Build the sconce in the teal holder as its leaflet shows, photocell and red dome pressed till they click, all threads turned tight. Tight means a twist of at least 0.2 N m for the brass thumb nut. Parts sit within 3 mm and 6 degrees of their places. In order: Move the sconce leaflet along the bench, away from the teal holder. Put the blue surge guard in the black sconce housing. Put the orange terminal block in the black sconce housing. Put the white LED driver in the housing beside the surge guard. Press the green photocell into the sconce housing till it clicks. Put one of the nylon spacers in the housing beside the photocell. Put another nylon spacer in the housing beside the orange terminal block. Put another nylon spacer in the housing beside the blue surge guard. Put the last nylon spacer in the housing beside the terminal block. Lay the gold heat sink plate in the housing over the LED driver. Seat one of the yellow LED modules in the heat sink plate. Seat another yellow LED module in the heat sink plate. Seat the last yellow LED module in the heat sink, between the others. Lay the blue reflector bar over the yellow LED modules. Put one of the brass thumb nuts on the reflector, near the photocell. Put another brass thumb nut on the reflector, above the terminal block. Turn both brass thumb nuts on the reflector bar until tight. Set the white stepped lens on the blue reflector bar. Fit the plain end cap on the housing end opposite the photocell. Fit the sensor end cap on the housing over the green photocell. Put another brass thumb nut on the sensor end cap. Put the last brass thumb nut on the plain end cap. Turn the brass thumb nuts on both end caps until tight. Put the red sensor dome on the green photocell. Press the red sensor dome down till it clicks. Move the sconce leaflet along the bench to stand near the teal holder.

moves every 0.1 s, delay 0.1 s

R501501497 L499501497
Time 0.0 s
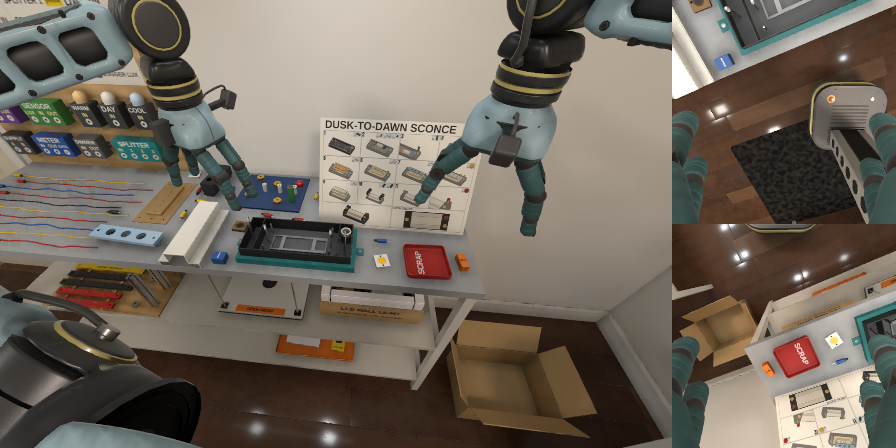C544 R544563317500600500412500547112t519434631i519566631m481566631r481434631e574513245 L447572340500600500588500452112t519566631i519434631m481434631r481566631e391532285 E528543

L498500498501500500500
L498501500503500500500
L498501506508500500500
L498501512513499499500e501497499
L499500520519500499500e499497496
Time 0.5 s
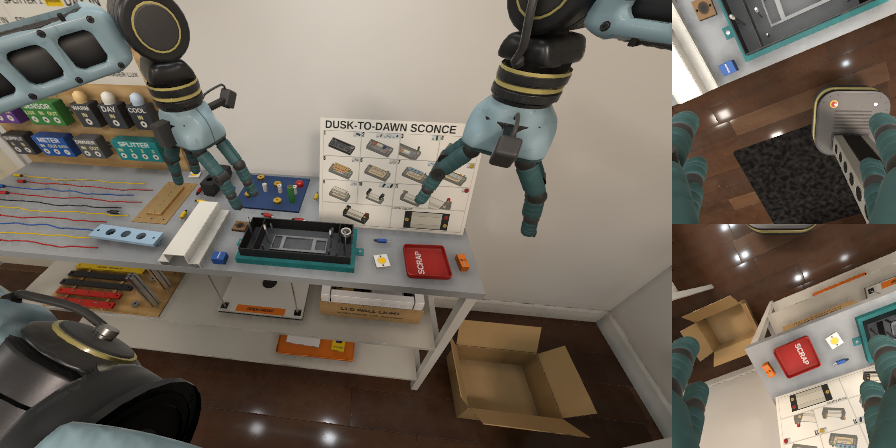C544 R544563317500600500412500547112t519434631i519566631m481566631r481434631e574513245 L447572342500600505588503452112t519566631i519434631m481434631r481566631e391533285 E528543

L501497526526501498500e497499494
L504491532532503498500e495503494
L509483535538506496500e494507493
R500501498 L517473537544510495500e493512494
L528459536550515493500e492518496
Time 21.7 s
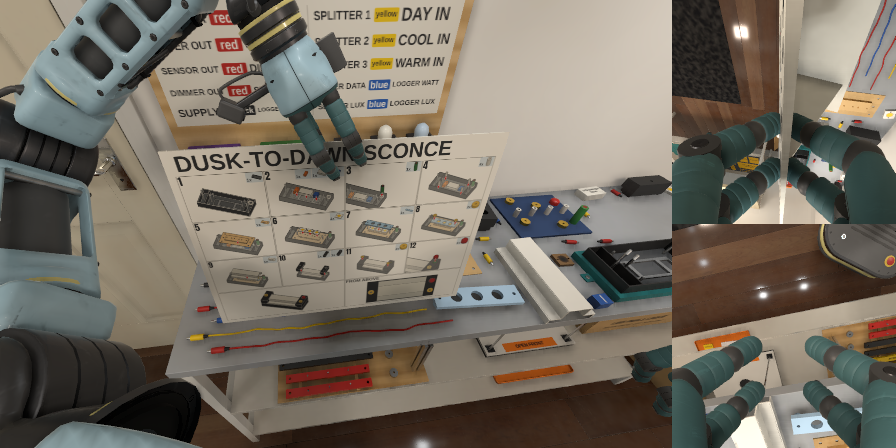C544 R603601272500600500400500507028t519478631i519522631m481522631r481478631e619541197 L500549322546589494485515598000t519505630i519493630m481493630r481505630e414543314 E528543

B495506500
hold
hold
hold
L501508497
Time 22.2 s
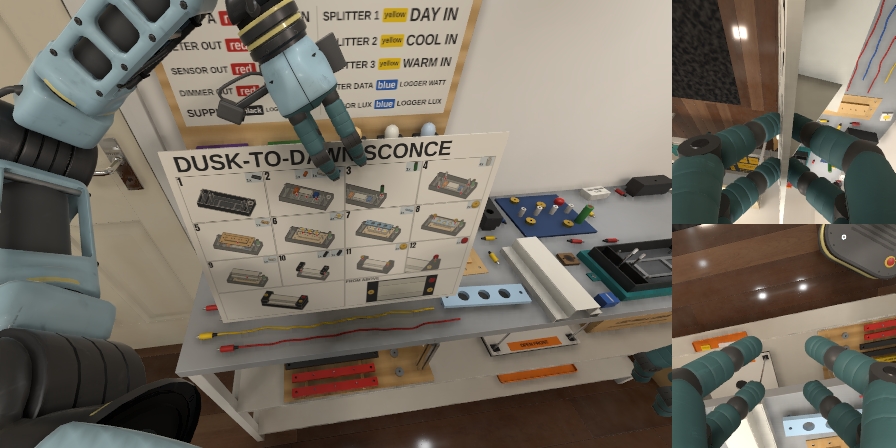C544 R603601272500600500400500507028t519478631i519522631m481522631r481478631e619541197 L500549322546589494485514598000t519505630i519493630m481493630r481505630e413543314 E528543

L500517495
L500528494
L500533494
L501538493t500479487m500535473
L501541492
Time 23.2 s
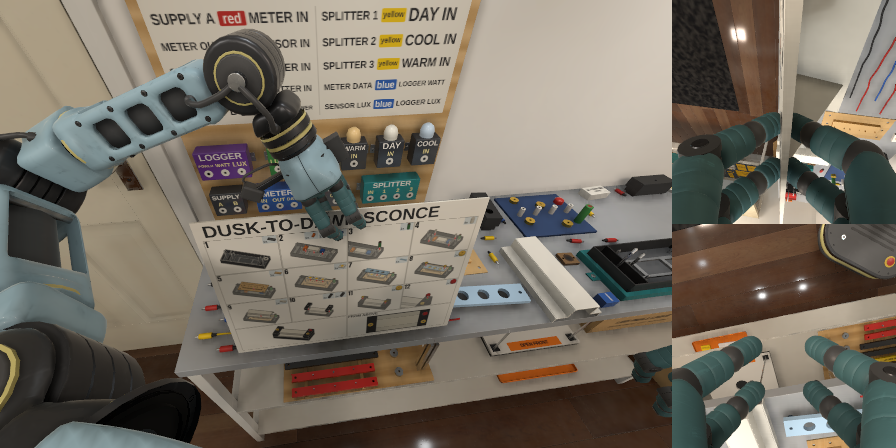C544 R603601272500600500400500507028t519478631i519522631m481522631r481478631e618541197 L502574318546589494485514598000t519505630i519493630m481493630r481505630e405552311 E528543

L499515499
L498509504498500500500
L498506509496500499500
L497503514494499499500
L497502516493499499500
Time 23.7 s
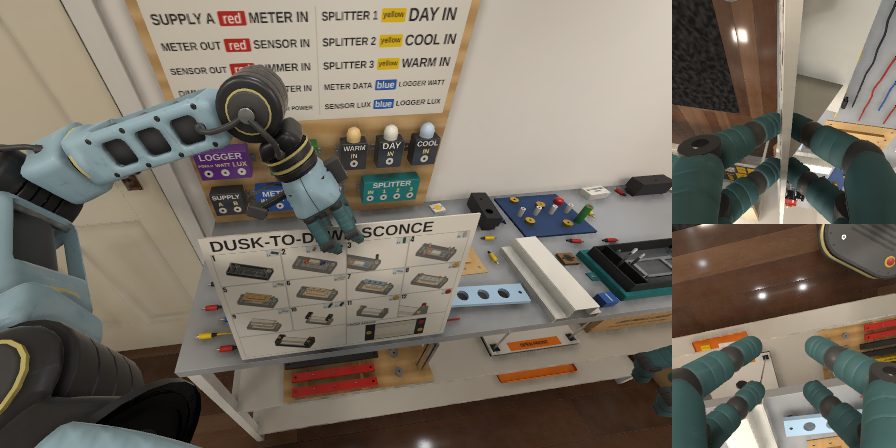C544 R603601272500600500400500507028t519478631i519522631m481522631r481478631e618541197 L501581319546588493485516598000t519505630i519493630m481493630r481505630e404554310 E528543

L497502517493500499500
L497502516493500499500
L497503516494500499500
L497503516494500499500
L497503516494500499500
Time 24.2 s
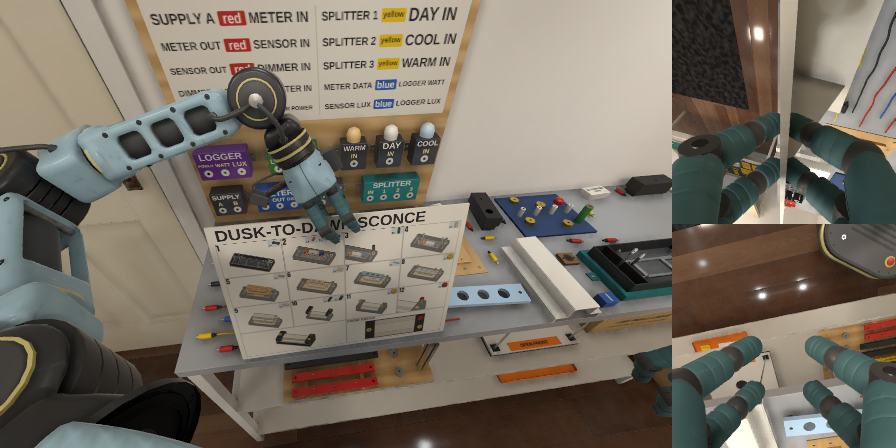C544 R603601272500600500400500507028t519478631i519522631m481522631r481478631e618541197 L500582326548586483485526595000t519505630i519493630m481493630r481505630e405556310 E528543

L497502515494500499500
L498501510
L499500504498499500500
hold
hold
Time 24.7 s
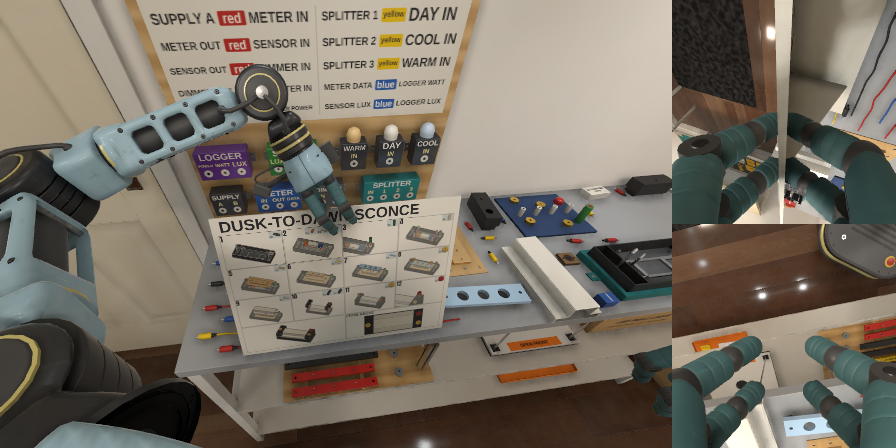C544 R603601272500600500400500507028t519478631i519522631m481522631r481478631e618541197 L500584332549584477486533593000t519505630i519493630m481493630r481505630e406556312 E528543

hold
hold
hold
hold
L499499500499500500500
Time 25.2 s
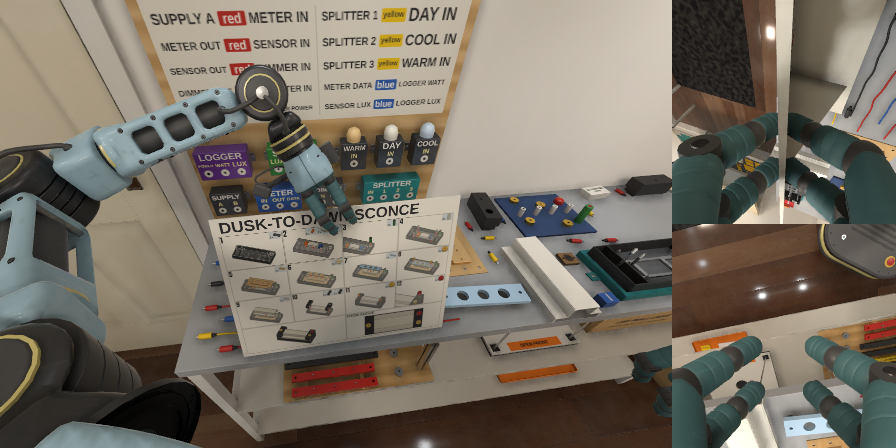C544 R603601272500600500400500507028t519478631i519522631m481522631r481478631e618541197 L500584332549584477485534593000t519505630i519493630m481493630r481505630e406556312 E528543

L499500502498500500500
L499501504
L499502505497500500500
L499502505497500500500
L499502505497500500500
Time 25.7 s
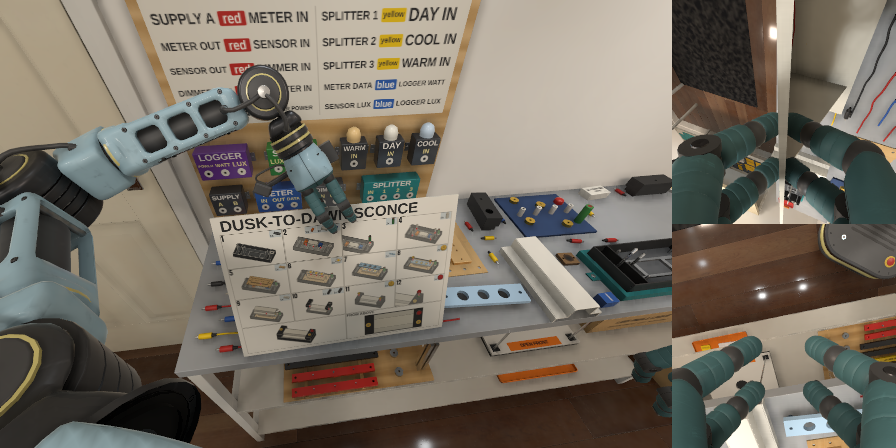C544 R603601272500600500400500507028t519478631i519522631m481522631r481478631e618541197 L500584333549584475485536592000t519505630i519493630m481493630r481505630e407557312 E528543

L500501505498500500500
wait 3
L499500499t500482489i500531478m500531478r500471478
Lt500492496i500514493m500514493r500487493
Lt500501500i500499500m500499500r500501500
Lt500503500i500497500m500497500r500503500
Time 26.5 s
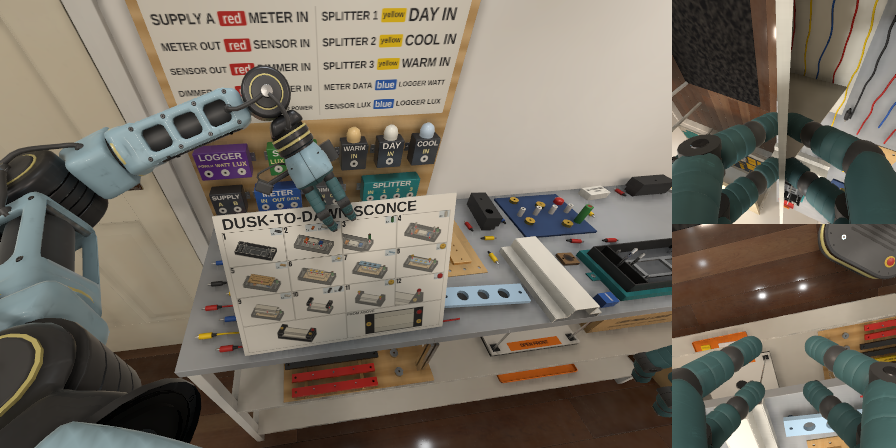C544 R603601272500600500400500507028t519478631i519522631m481522631r481478631e618541197 L500585335549583473486538591000t519506630i519493630m481492630r481505630e408557313 E528543

Lt500504500i500496500m500496500r500504500
Lt500515500i500486500m500486500r500515500
Lt500521501i500479500m500478500r500522501
Li500484500m500484500r500518501
Li500491500
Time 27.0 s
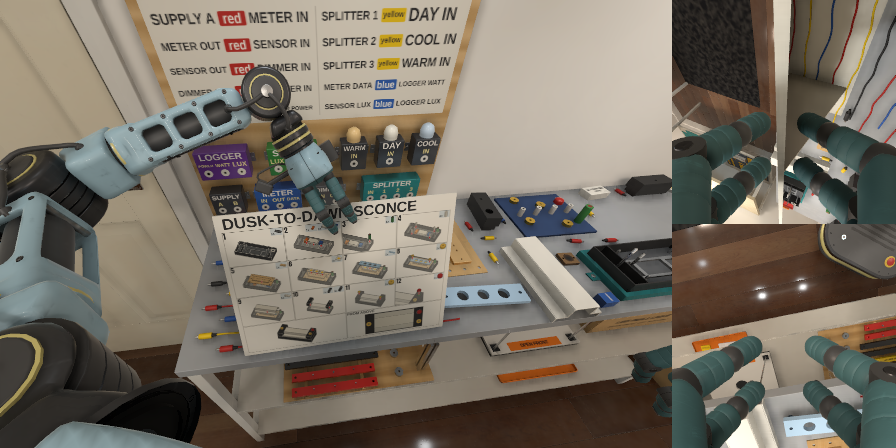C544 R603601272500600500400500507028t519478631i519522631m481522631r481478631e618541197 L500585335549583473485538591025t519521631i519479631m481479631r481519631e408557313 E528543

Lm500498500
hold
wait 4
L499492501
L499482505e507492504
L497470509500499502500
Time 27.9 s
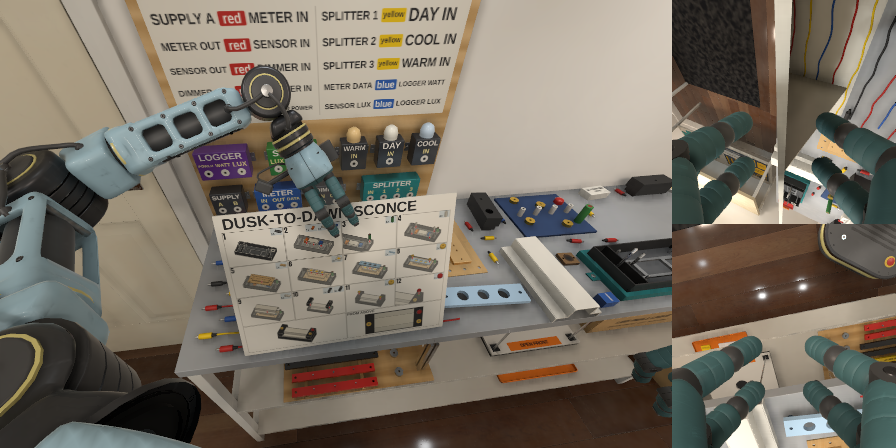C544 R603601272500600500400500507028t519478631i519522631m481522631r481478631e618541197 L500585335549583473485538591042t519529631i519471631m481471631r481529631e408557313 E528543

L495462511500496504500
L490465511502490510500
L484473509503483516500
L480483507504478521500
L478489506505475523500
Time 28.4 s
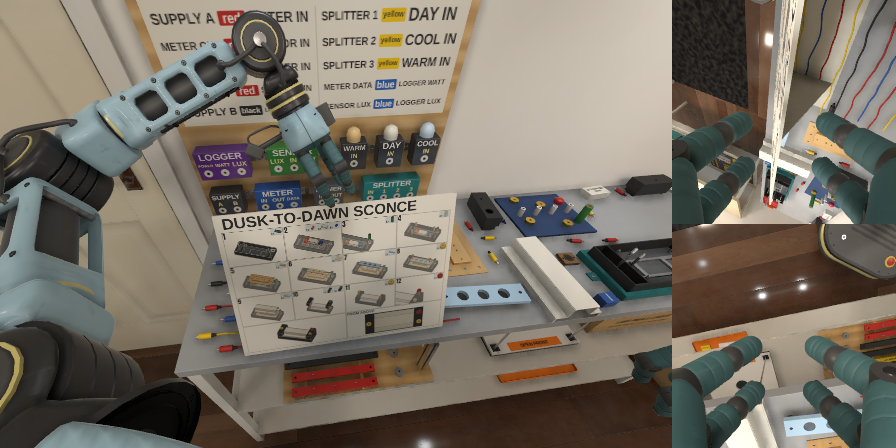C544 R603601272500600500400500507028t519478631i519522631m481522631r481478631e618541197 L496572340543588478473535590043t519529631i519471631m481471631r481529631e412552315 E528543

L478493505505475524500
L478494505505475524500
L479495505505475524500
L479495505505475524500e514483504
L484496503504481518500e512485503
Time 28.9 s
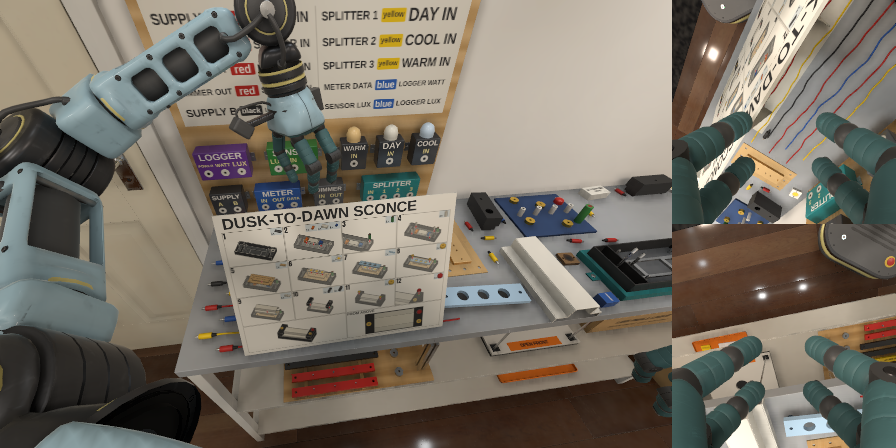C544 R603601272500600500400500507028t519478631i519522631m481522631r481478631e618541197 L487568343516599495434514574043t519529631i519471631m481471631r481529631e415546316 E528543

L491497501502489511500
hold
hold
hold
hold
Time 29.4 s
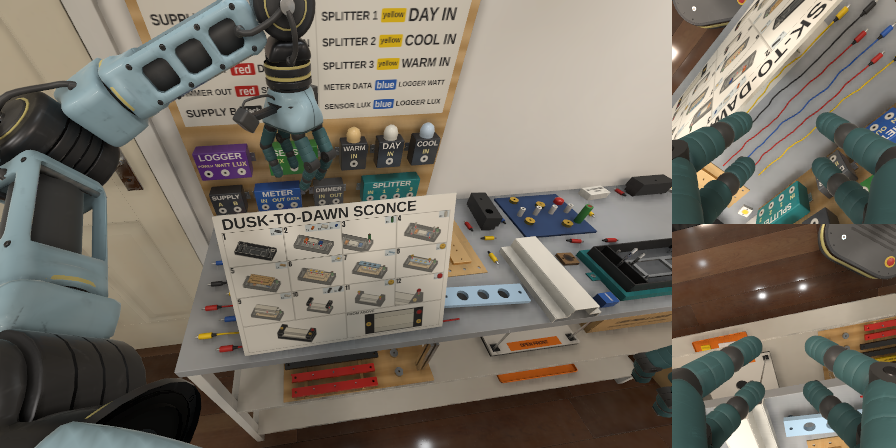C544 R603601272500600500400500507028t519478631i519522631m481522631r481478631e618541197 L482567344499600500421500562043t519529631i519471631m481471631r481529631e418542317 E528543

L499500499
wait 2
L499500499 E494502
E473511
L499500499 E443523
E415535
E403540
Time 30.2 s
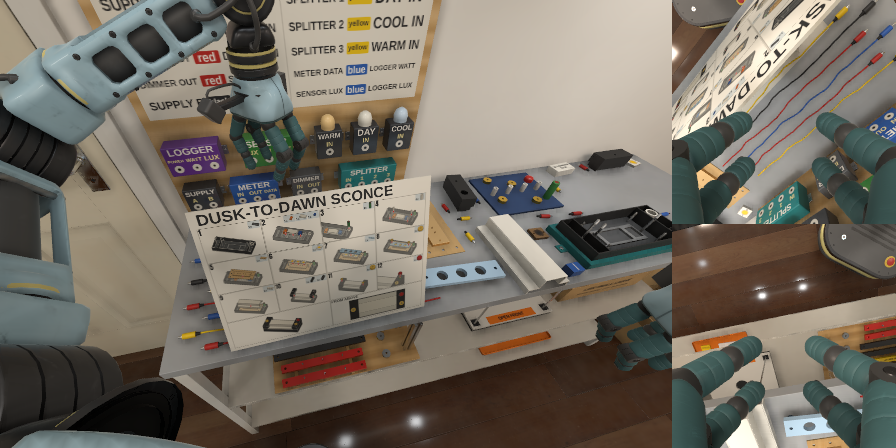C547 R596600286500600500400500494028t519478631i519522631m481522631r481478631e621539213 L467566342500600500414500551043t519529631i519471631m481471631r481529631e406541306 E521547

E413536
E442524
hold
hold
hold
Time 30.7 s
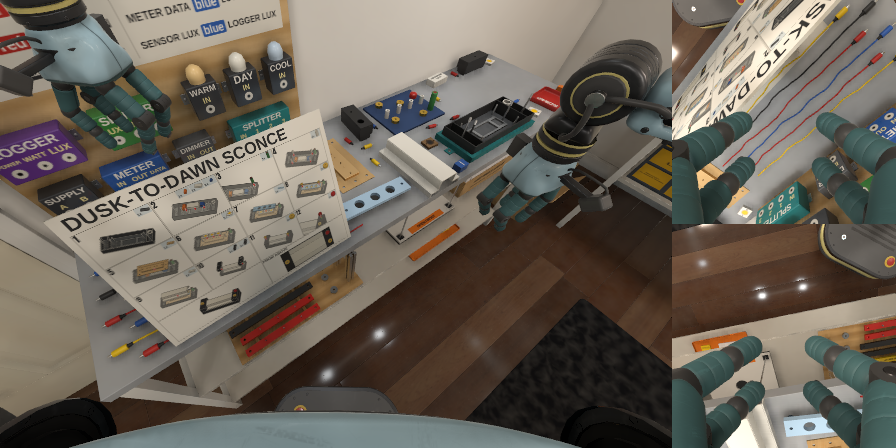C555 R569596318500600500409500460028t519478631i519522631m481522631r481478631e618536258 L428563325500600499402500518043t519529631i519471631m481471631r481529631e384538270 E500555

hold
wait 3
B501498501
B502494502
B503489504
B505485506
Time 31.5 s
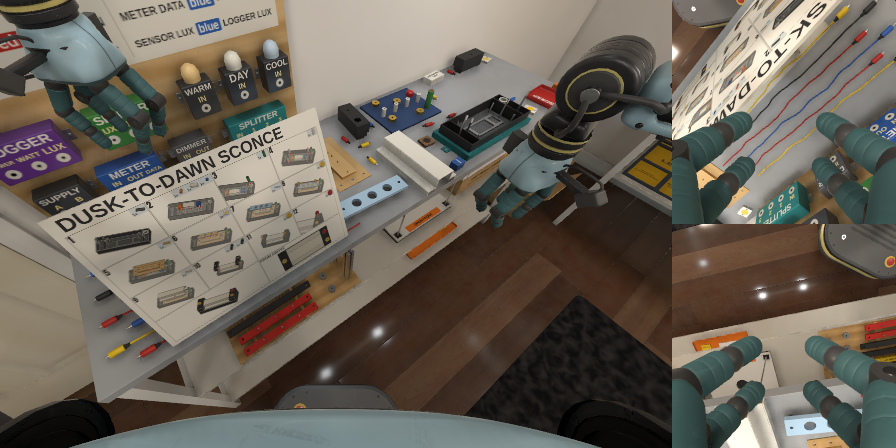C555 R568596318500600500409500459028t519478631i519522631m481522631r481478631e618536259 L428563325500600500402500517043t519529631i519471631m481471631r481529631e384538270 E500555

B507480508
B509475509
B510471510
B511467512
B512463514
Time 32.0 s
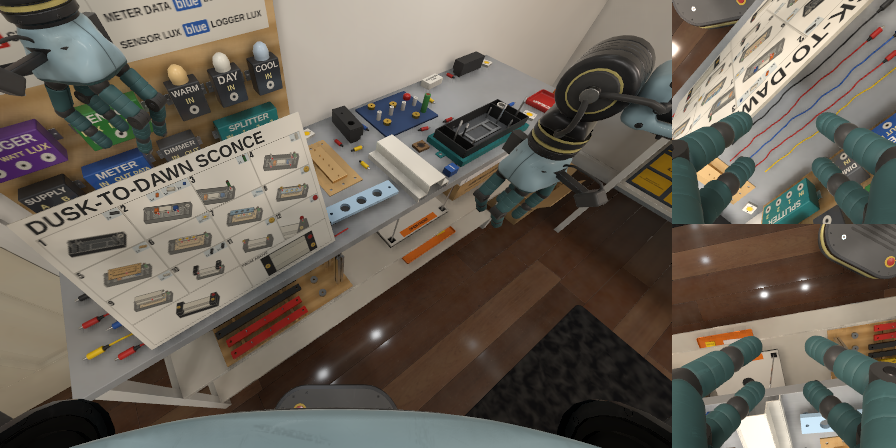C555 R568596318500600500409500459028t519478631i519522631m481522631r481478631e616536258 L428563325500600499402500517043t519529631i519471631m481471631r481529631e383538270 E500555

B514459515
B516455517
B518451518
B518448519
B519445520
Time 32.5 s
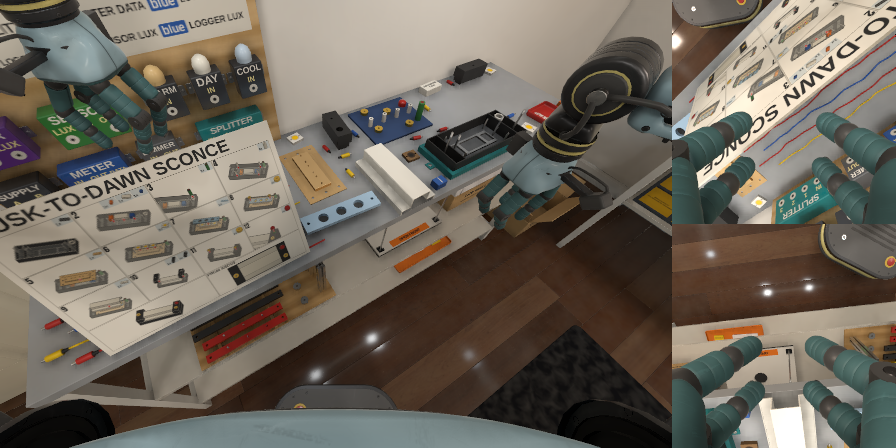C555 R570596317500600500409500459028t519478631i519522631m481522631r481478631e618537255 L429563323500600500402500517043t519529631i519471631m481471631r481529631e384537268 E500555

B520442521
B522440522
B523437524
B524435525
B524432525
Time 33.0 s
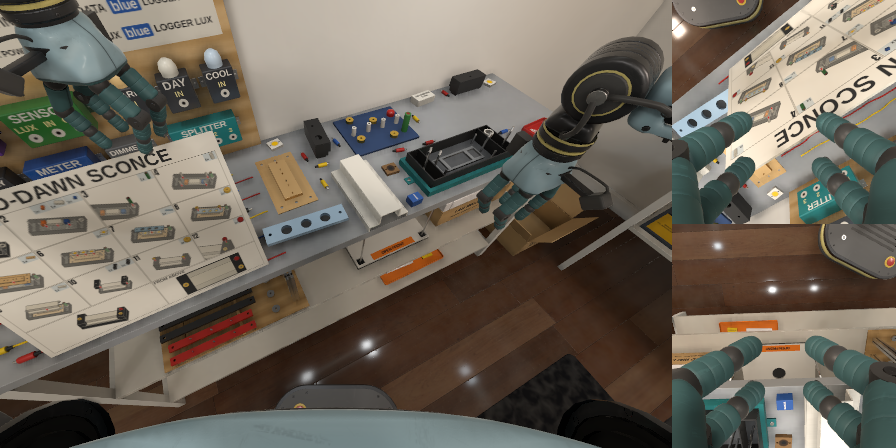C555 R570596317500600500409500459028t519478631i519522631m481522631r481478631e617537254 L429563323500600499402500517043t519529631i519471631m481471631r481529631e383537268 E500555

B524431525
B525429526
B526428527
B526427527
B526427527
